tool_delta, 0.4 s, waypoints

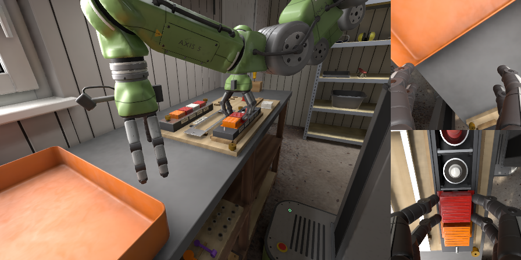R 148 228 648, 1 100 -1, 83 -1 -56, 51, tips 19 -34 146, 18 33 146, -18 33 146, -18 -33 146. L -113 186 318, 0 100 0, -38 0 92, 126, tips 18 74 147, 18 -74 147, -18 -74 147, -18 74 147. Base. Camera 1152, -2 40 92, 100 6 0

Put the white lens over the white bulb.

R526503475501500514504t500498500i500503500m500503500r500498500 L500500500 B500500500
